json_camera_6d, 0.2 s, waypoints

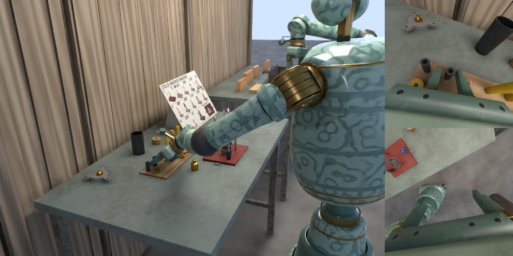R 466 -250 1496, 3 94 35, 63 -29 72, 110. L -161 139 1403, -73 51 45, 30 -35 89, 34. Base. Camera 654, -4 -93 -36
{"right": {"position": [0.466, -0.250, 1.496], "rotation": [-0.777, -0.200, 0.597, 0.629, -0.287, 0.723], "gripper": 0.110}, "left": {"position": [-0.161, 0.139, 1.403], "rotation": [-0.613, -0.783, -0.100, 0.302, -0.349, 0.887], "gripper": 0.034}, "base": [0.000, 0.000, 0.000]}

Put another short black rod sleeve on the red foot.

{"right": {"position": [0.466, -0.250, 1.496], "rotation": [-0.777, -0.200, 0.597, 0.629, -0.287, 0.723], "gripper": 0.110}, "left": {"position": [-0.161, 0.139, 1.404], "rotation": [-0.613, -0.783, -0.100, 0.302, -0.349, 0.887], "gripper": 0.012}, "base": [0.000, 0.000, 0.000]}
